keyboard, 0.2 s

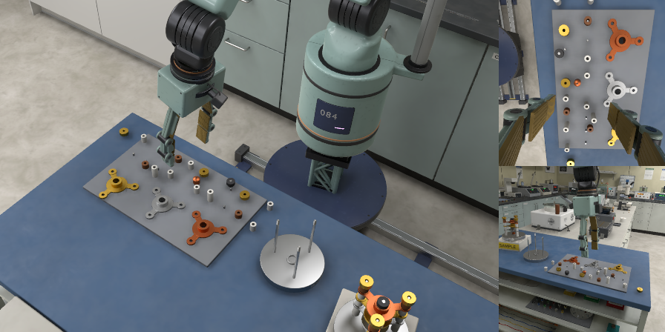R -112 937 948, -10 99 9, -68 0 -74, 97. Base. Camera 1939, 3 73 69, 100 -4 0

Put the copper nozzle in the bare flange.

> z13
